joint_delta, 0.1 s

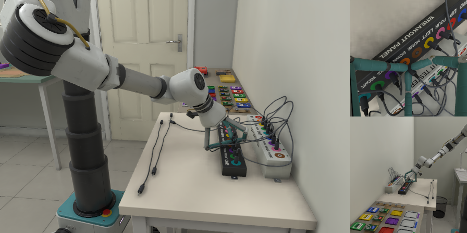R joints 46 40 -89 94 25 -33 42, 623 -59 27, 49 40 -78, 61 48 63, 8, tips 0 -8 165, 10 6 166, -9 4 167. Torso joints 514. Base. Camera 610 -817 426, -23 90 -38, 97 25 0

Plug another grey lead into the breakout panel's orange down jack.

R589471443503656394447492t500506496i490494495m511494494 B500500500
